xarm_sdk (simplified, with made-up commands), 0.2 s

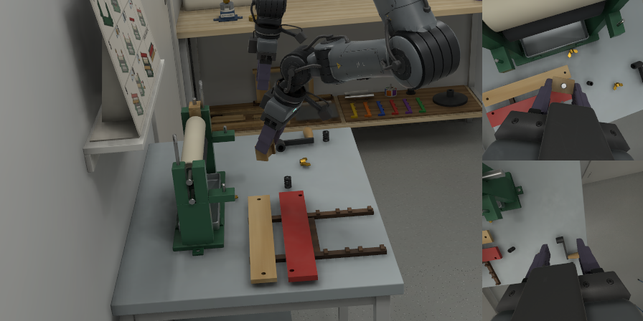R 188 -286 954, 18 0 -98, 1 -100 0, 54. L 188 67 943, 39 -21 -90, -48 -88 0, 41. Base. Camera 195 1562 1648, 3 -89 -45, -100 1 -9
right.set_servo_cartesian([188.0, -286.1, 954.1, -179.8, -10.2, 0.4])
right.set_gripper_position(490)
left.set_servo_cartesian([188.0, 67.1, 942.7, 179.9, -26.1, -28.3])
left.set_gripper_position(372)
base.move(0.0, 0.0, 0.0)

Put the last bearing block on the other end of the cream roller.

right.set_servo_cartesian([188.0, -285.7, 954.0, -179.8, -10.2, 0.4])
left.set_servo_cartesian([230.6, 97.4, 966.6, 180.3, -27.0, -21.0])
left.set_gripper_position(282)
base.move(0.0, -0.1, 0.0)
